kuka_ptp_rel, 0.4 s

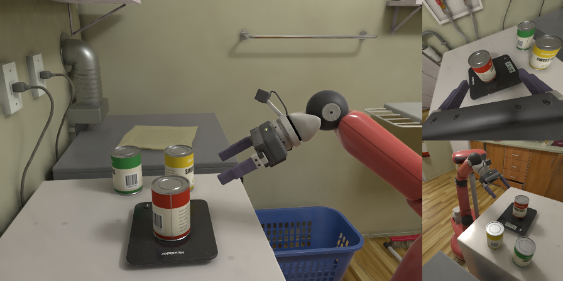R joints 19 -20 20 73 19 68 -9, 420 126 1001, 82 25 -52, 27 -96 -3, 110. Torso joints 84. Camera 251 751 1284, 29 -90 -34, -95 -31 1

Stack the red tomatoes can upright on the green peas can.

PTP_REL {A1 -0.60, A2 0.38, A3 5.63, A4 4.37, A5 -0.78, A6 -15.82, A7 0.40}
